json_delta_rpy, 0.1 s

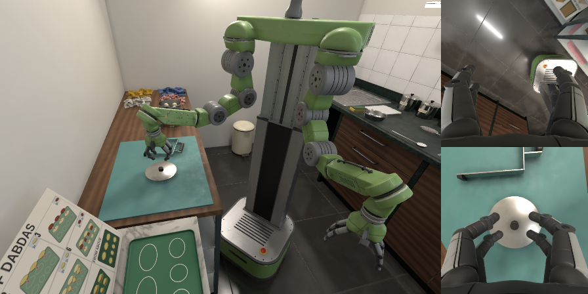R 413 -394 99, -20 -14 -97, -56 83 0, 49, tips 18 -32 147, 18 32 147, -18 30 146, -18 -30 146. L 344 454 83, 0 0 -100, 0 -100 0, 126, tips 18 74 147, 18 -74 147, -18 -74 147, -18 74 147. Base. Camera 927 346 708, -68 -50 -54, -61 79 3

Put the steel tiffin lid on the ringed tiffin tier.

{"right": {"position": {"x": 0.1, "y": -0.1, "z": -11.0}, "grip": 0.38}}
